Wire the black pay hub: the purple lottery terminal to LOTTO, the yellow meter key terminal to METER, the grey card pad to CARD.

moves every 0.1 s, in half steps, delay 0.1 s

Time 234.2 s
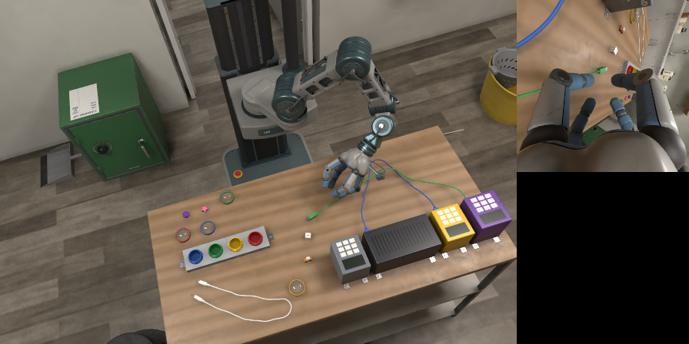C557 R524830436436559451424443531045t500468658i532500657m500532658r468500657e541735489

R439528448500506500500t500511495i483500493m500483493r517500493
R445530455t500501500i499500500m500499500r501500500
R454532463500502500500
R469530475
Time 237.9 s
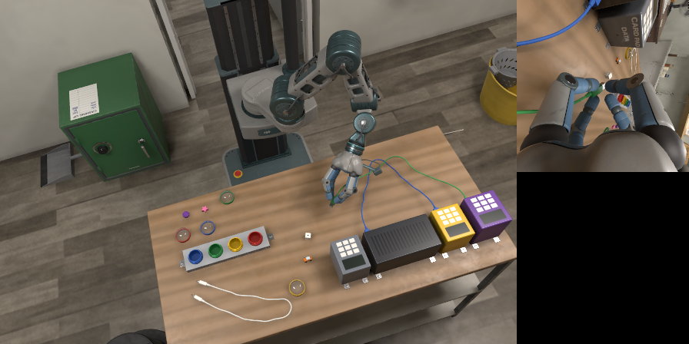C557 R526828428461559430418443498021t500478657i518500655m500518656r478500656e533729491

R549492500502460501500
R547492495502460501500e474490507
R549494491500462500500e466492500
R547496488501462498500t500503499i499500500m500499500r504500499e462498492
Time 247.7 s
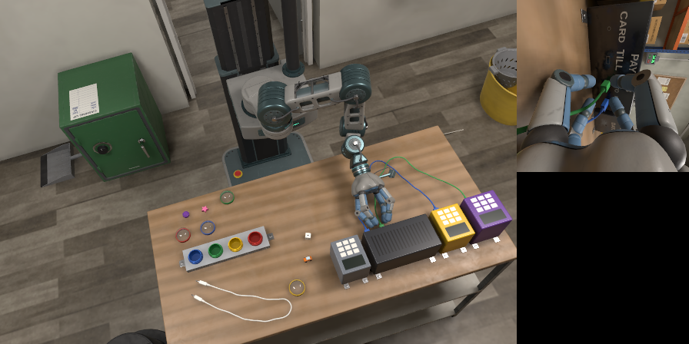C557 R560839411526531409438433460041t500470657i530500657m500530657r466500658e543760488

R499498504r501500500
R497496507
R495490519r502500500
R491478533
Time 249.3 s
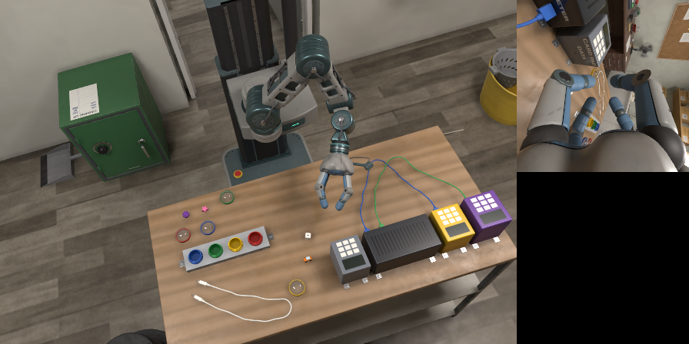C557 R518810411477542412424436489041t500470657i530500657m500530657r470500657e511727488

R418494451507538498500
R421496450508538497500
R421496450506538496500
R423496450506538496500
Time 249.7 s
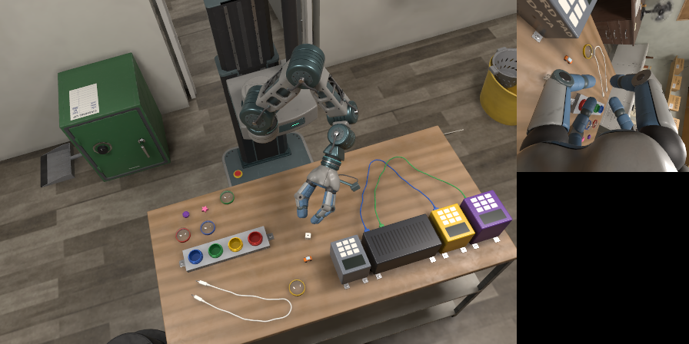C557 R501809401455547424422438507041t500470657i530500657m500530657r470500657e506726478

R421498450506538496500
R421500450507536494500
R419504449505536493500
R418508451505536493500
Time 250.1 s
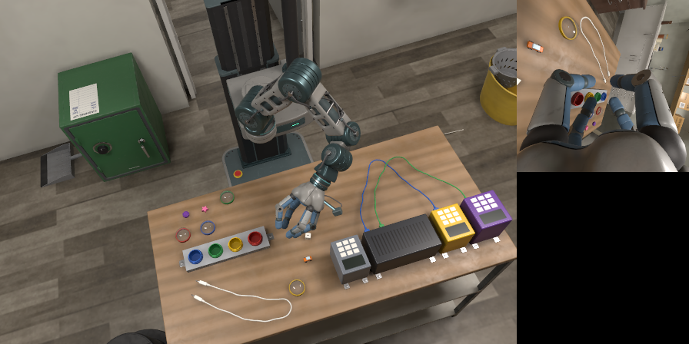C557 R484809391438553442424440525041t500470657i530500657m500530657r470500657e501728466

R418514451504538495500
R416518452502538494500
R414524451503536493500
R409528452503536493500
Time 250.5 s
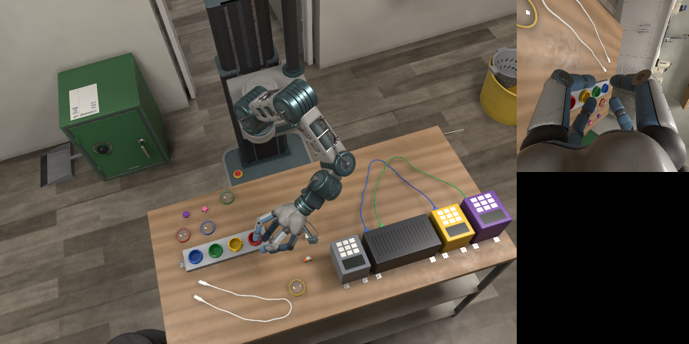C557 R466813382427557462432442544041t500470657i530500657m500530657r470500657e497734453

R409536452503536493500
R410542454501534492500
R415544458500532494500
R422542463500528496500
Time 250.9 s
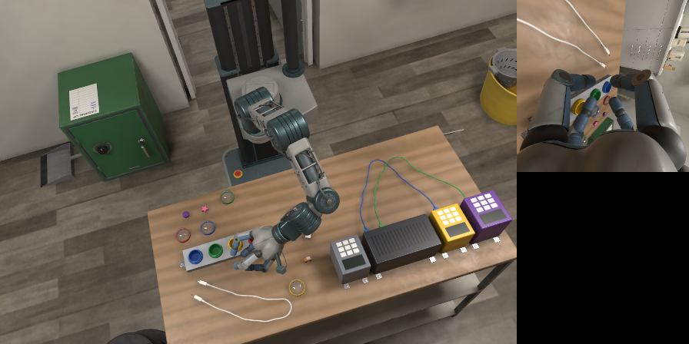C557 R447821372423562483442444559041t500470657i530500657m500530657r470500657e491745438

R440538468500520496500
R454528475499514497500
R474514485
R493504495498502499500
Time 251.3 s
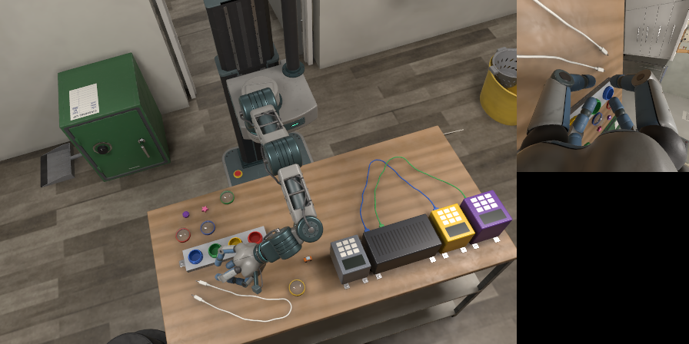C557 R434828367424564495450445567041t500470657i530500657m500530657r470500657e486761427

R501498498
hold
hold
R477510498t500502500i495500499m500496499r504500499
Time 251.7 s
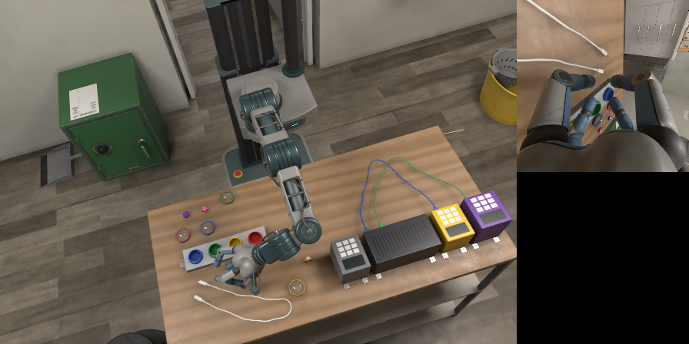C557 R434828367424565495450446567041t500470657i530500657m500530657r470500657e485762427

R451520494500502500500t500512495i481500492m500482492r519500492
R428530491500504500500t500504499i493500498m500494498r507500498
R425534488500504500500t500512495i482500492m500482492r518500492
R435536492500504500500t500499501i500500501m500501501r500500501
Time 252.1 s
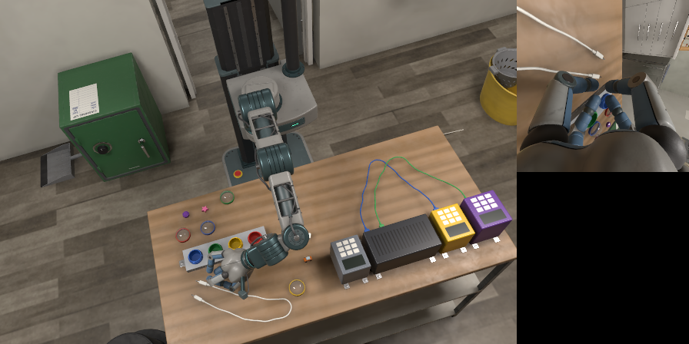C557 R423833365424564496451446568023t500477655i519500654m500519653r481500654e480765425

R446536494500504500500t500507497i490500495m500490496r510500495
R463534496t500492504i514500506m500513506r487500506
R477532498r487500506
R487526499
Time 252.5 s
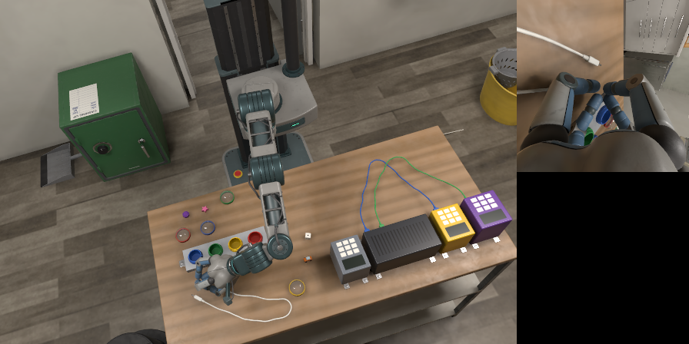C557 R413840365424564498453446569021t500478655i518500654m500518654r482500654e474774422

R493522502i505500502
R497512501
hold
Rr498500500
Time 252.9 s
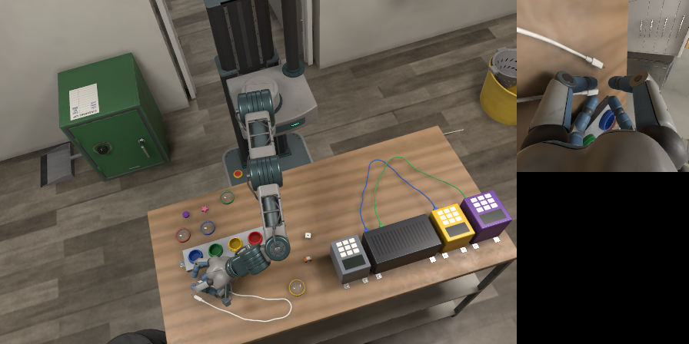C557 R412843365423564498453446570032t500475657i526500657m500526657r475500657e472776422

Rt500498501
Rr497500501
R500506500t500509501i490500500m500490500r508500501
R500512500t500501500i496500499m500497499r502500500
R499512502t500505498i490500496m500491497r508500497
R499510502t500504497i490500495m500491496r508500496
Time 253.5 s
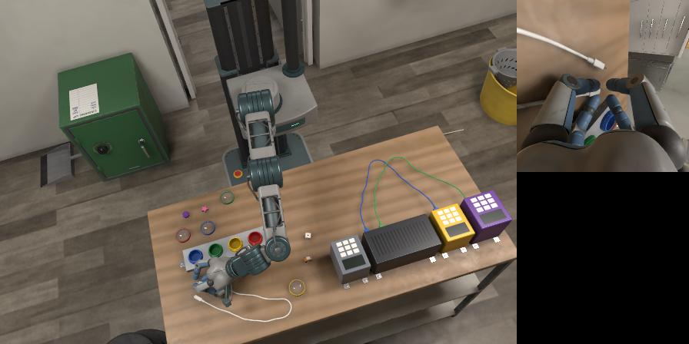C557 R412844365423564498453446570022t500480656i521500657m500521657r480500656e472776422

hold
hold
R499508502
hold
hold
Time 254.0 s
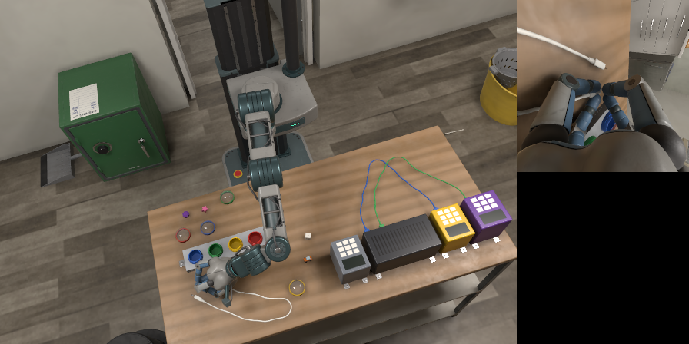C557 R412845365423564498453446570012t500482655i512500653m500513653r482500655e472777422

hold
R499502502
R499490502
R502478501
R506468500t500502500i501500501m500501500r504500498
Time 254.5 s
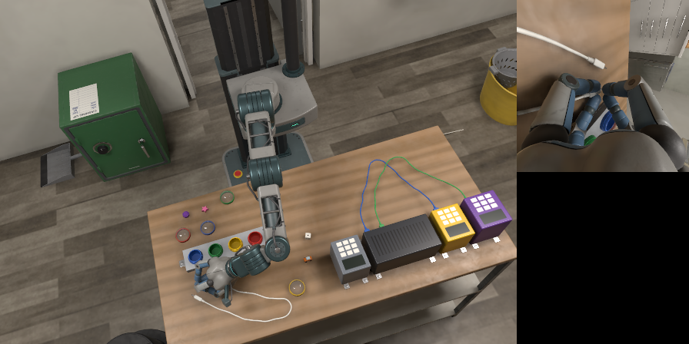C557 R412843365424565498453446569013t500481655i512500653m500513653r482500655e472776422

R507474498t500500501i505500503m500504502r501499500
Rt500499500m500505502r500499500
R500496500r500499500
Rt500502500m500501501r502499500
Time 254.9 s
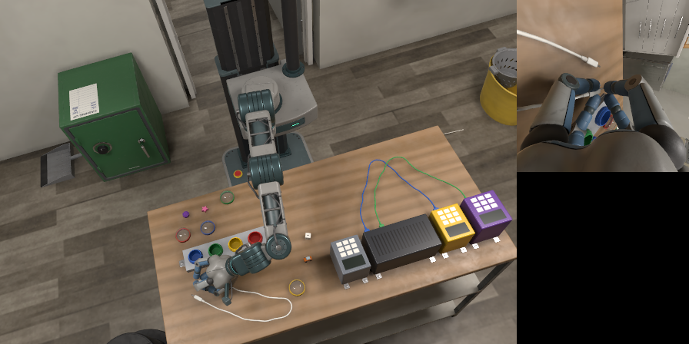C557 R413839364424564498452446569018t500480656i516500655m500517655r481500656e473773422

Rr502499499
R501500498500498500500r502499499
R503502493500486500500i499500500r503499499
R508506486500474500500t500502499m500499500r503499499
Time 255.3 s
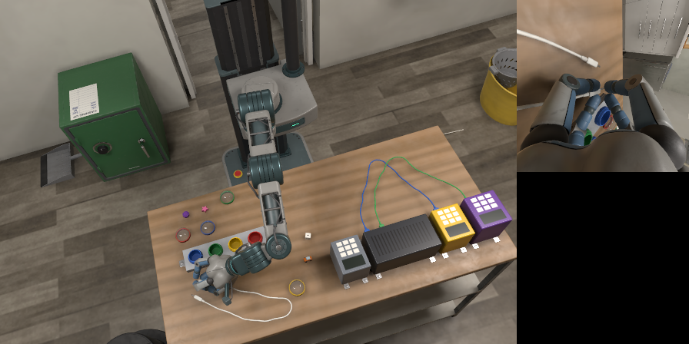C557 R413839364424564497452446569018t500480657i517500656m500517656r481500656e473773422

R508510484498468499500r504499499
R509514482499466497500r503499499e478448517
R508514486499472497500t500503499i499500499m500499499r504499498e480466514
R504514491501480498500i498500499m500498499r505499498e486482509
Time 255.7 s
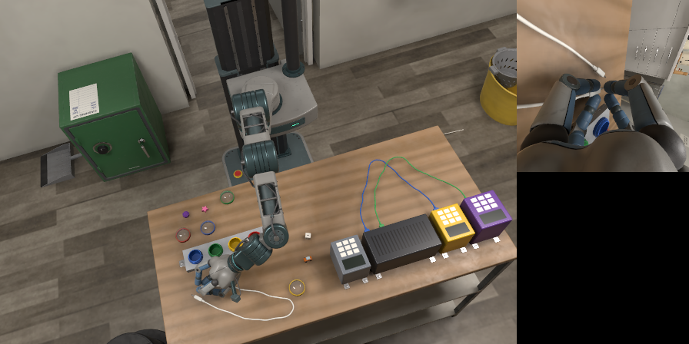C557 R415842360426564480437446556017t500481657i516500656m500516656r481500656e470761425

R505514493500488500500i499500499m500499499r504499498e492498503
R503510497t500502499i501500500m500501500r502499499e497502501
Rr502499499
R500502500r502499499
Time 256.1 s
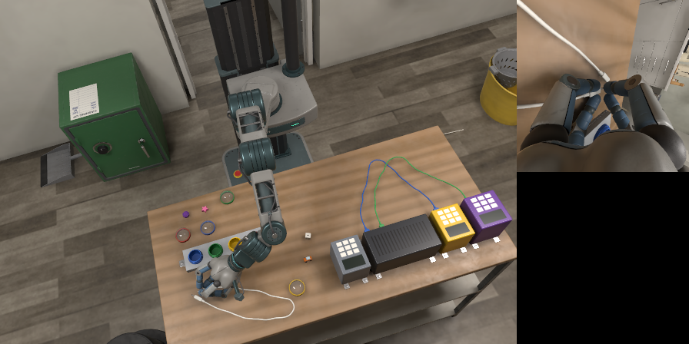C557 R415844359428564474433446552016t500481657i515500655m500516655r481500656e468759426

Rr503499499
Rr503499499
Rr503499499
Rt500501499r501499499
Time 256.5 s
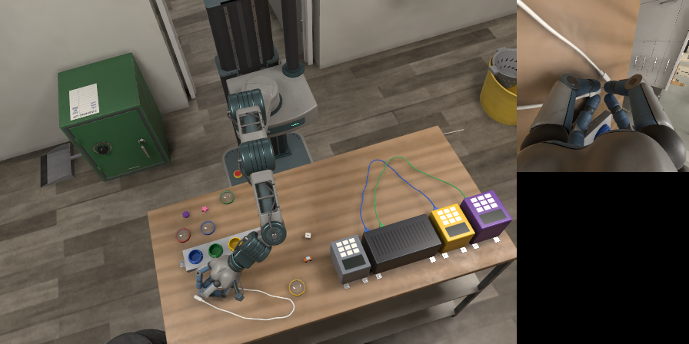C557 R415844359428565474433446552016t500481657i516500655m500516655r481500657e468759426

R500498500t500499500r500500499
Rt500498500i502500500m500502500r498500500
Rt500496500i505500500m500505500r496500500
Rt500496500r496500500
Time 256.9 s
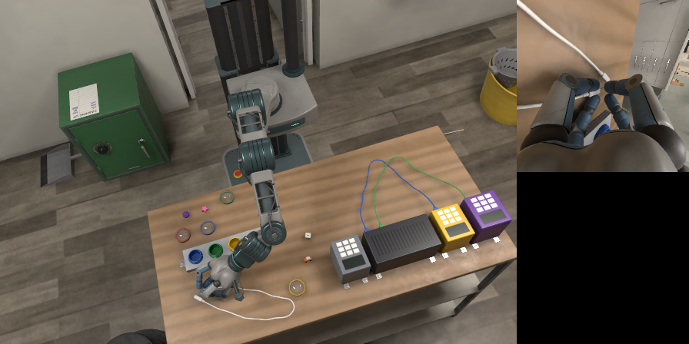C557 R415844359428565474433446552019t500479657i517500655m500517655r479500657e468759426

hold
Rr497500500
Rt500498501
R500500500r497500501
R500498500t500497501
R502496501499504502500
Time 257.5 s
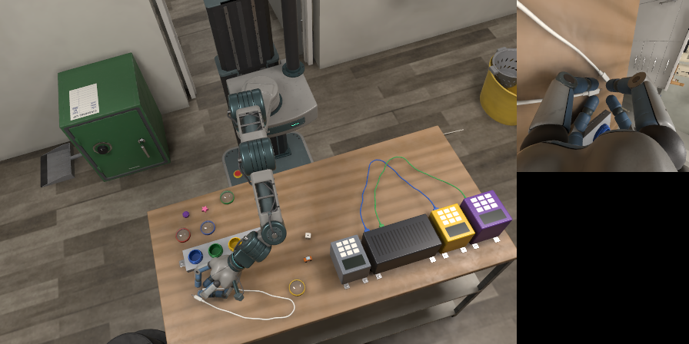C557 R415844359428564474433446552026t500477656i521500655m500521655r476500656e468759426

R504498500499512504500r498500501
R510502497500520506500i501500500r500500501
R511504498499522508500i503500501m500502501
R509504499499516508500
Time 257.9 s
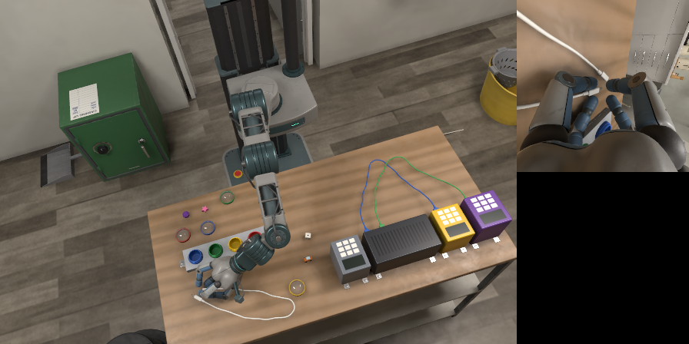C557 R416843359425563480439445557028t500475657i521500655m500521655r475500657e471764425

R504504501i502500501m500502501r499500500
hold
Rr498500500
hold
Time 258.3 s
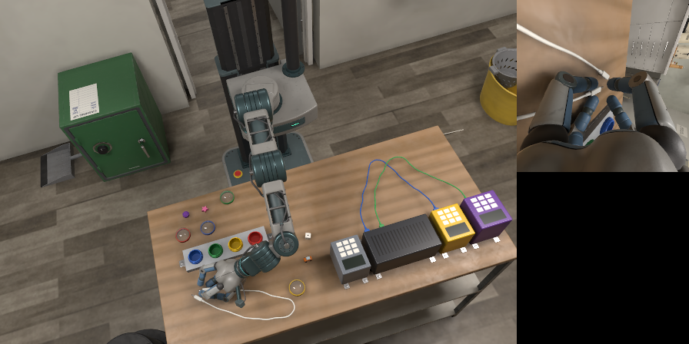C557 R417843359421560485445444562029t500475657i523500656m500523656r476500657e475771423

R500504500500502500500t500503501i497500501m500497501r503500501
R498506499500508500500t500500501i501500501m500501501r500500501
R497510497502512501500t500503499i496500498m500496498r505500498
R496510499502512501500t500506497i490500496m500490496r510500496
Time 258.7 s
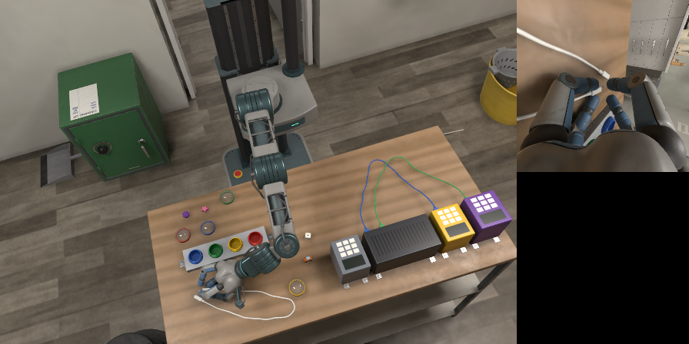C557 R417844359421560488447444564026t500478657i523500657m500523657r478500657e476774423

R497510501
R496508505e507514503
Rt500502500r505500498e502498501
hold
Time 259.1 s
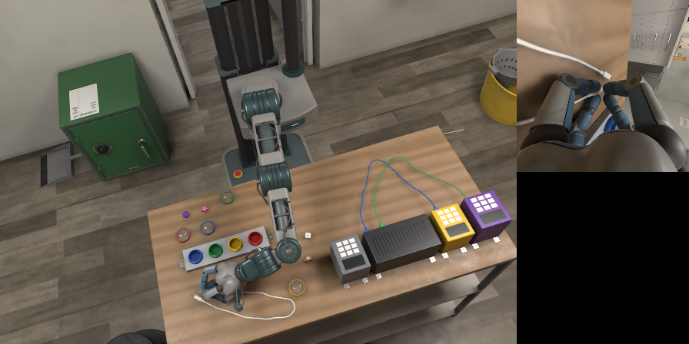C557 R417845359421560491450444566012t500482655i513500653m500513653r482500655e478785423

hold
hold
hold
R497502501
R497492501e499478502
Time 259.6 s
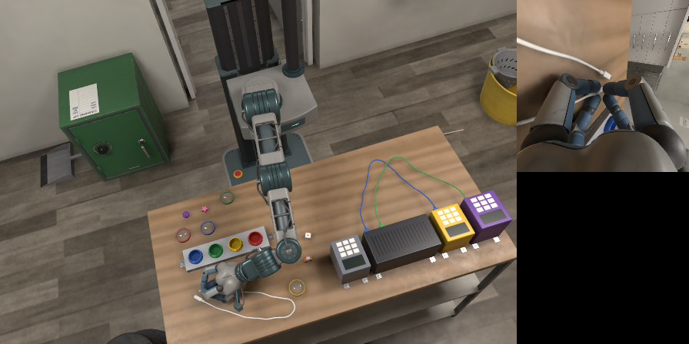C557 R417845359420560491450444566012t500482655i513500653m500513653r482500655e478785423

R499476502e497458497
R504460501500500500500t500501499i501500500m500501500r504500498
R506464500t500499500i505500502m500505502r501500500
R504484501r499500500
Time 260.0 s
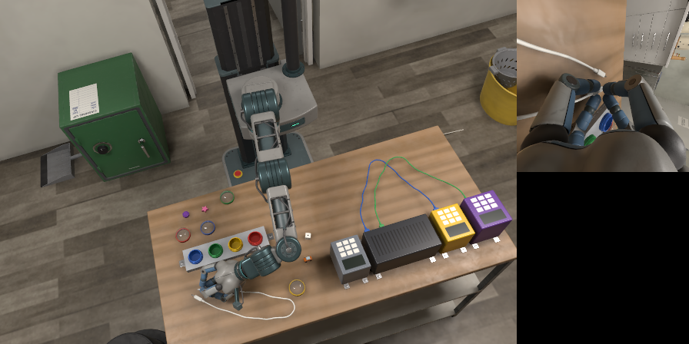C557 R417840359420560491450443565013t500481656i513500653m500513653r482500655e478779423

Ri504500502m500504502
Rt500501500r501500500
hold
R500496500
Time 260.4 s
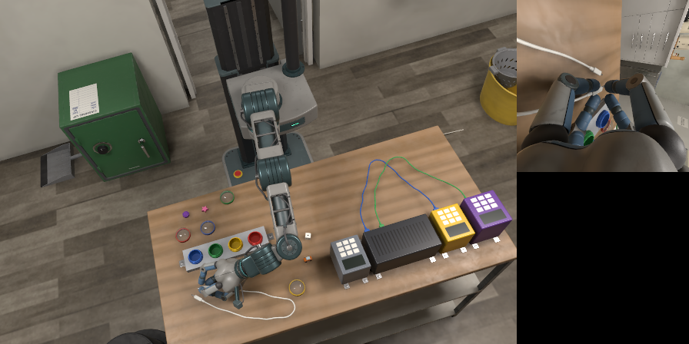C557 R418838359421560491450443565019t500480656i518500655m500518655r480500656e478777423

R501474498499496502500
R502448494500490504500
R503420493500484506500
R504406491499480508500r502499499
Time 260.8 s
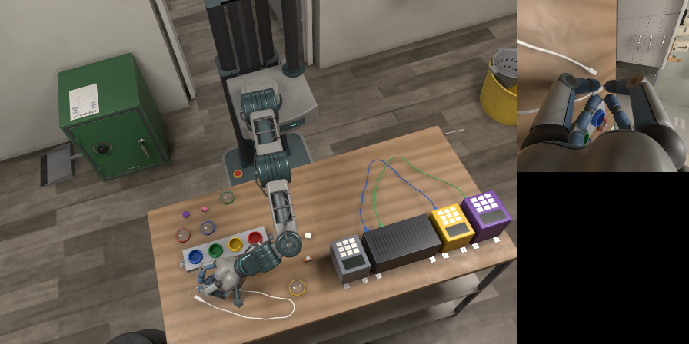C557 R418833358420559488449443564019t500480656i518500655m500518655r481500656e478770423

R504394491496478511500r502499499
R502392490496476511500r502499499
R503390488496474511500r502499499
R503390488495472513500r501499499
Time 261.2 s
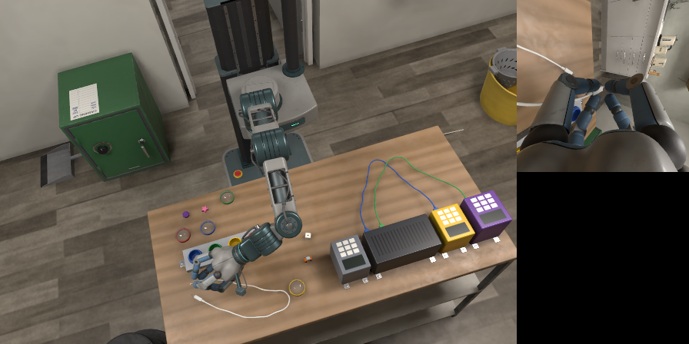C557 R419811356419552474443440556019t500480656i518500655m500518655r481500656e478749430

R504390489495470513500r501499499
R504392491495470513500r501499500
R501392492493470512500r501499500
R502392490491470512500r502499500
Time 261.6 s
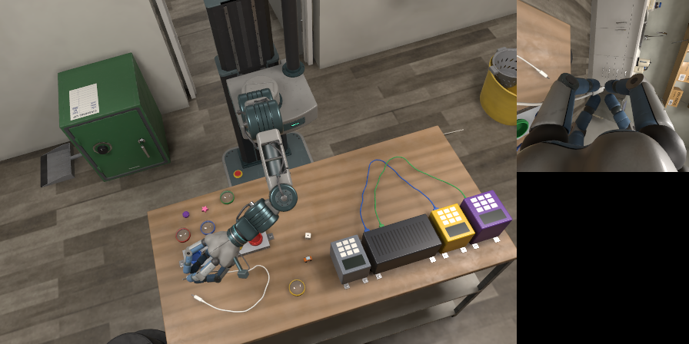C557 R420788353422544455438436546019t500480656i518500655m500518655r481500656e475733441

R501392487491470512500r502499499
R501392487492472510500r502499499
R503392488492472510500r501499499
R502390490490472509500i499500500r501499499
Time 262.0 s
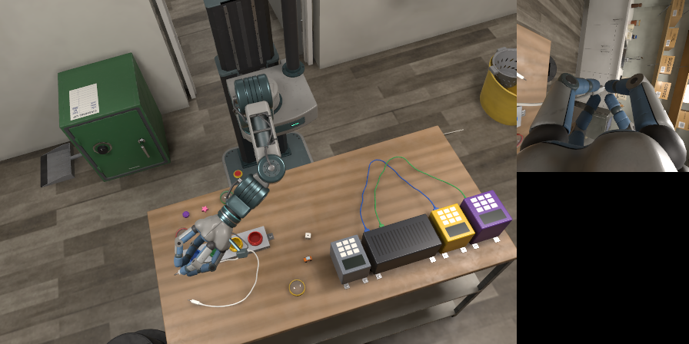C557 R420765350431535437434434536019t500480656i518500655m500518655r481500656e469722454

R502390490490474509500r501499500
R501392487491476507500t500502500m500499500r502499500
R503400488492478505500r501499500
R502414490492482503500t500502499r502499499
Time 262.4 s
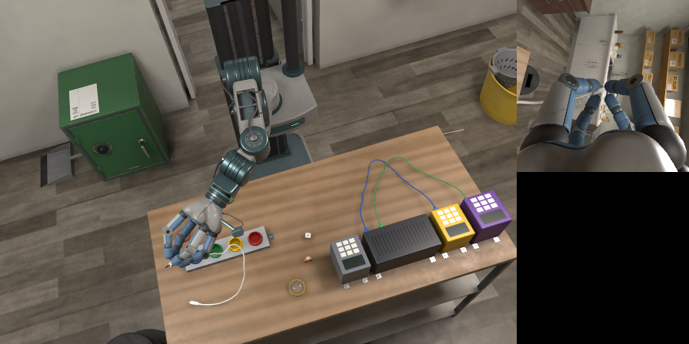C557 R421742348442526423433431528019t500480656i517500655m500518655r481500656e463717465

R500450496t500501499r501499499
R501482498t500502499r502499499
Rr502499499
Rr502499499
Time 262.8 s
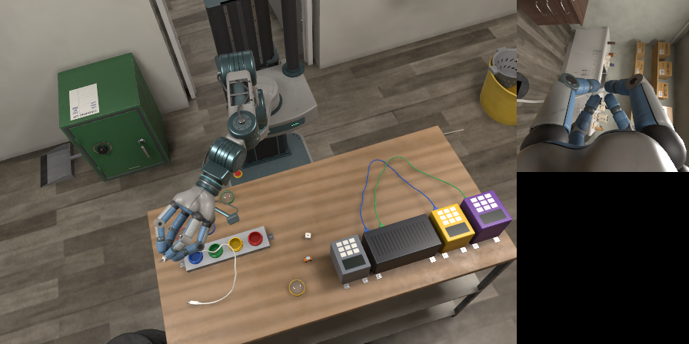C557 R421730346448523418432431525018t500480656i517500655m500517655r481500656e460716469

Rr502499499
Rr502499499
Rr502499500
R499502497r502499500
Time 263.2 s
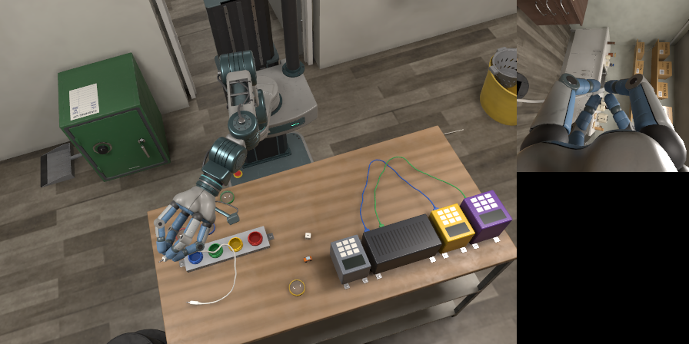C557 R422730346448523418432431525017t500481656i517500655m500517655r481500656e460716469

Rr502499499
Rr503499499
Rr503499499
Rr502499499
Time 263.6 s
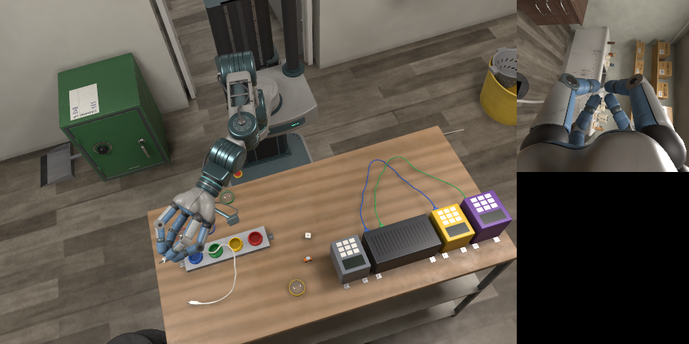C557 R421731346447523418432431525017t500481656i517500655m500517655r481500656e460716468

Rr502499499
R500484500499496502500r502499499
R503458499497492503500r502499499
R501430498494488504500r502499499
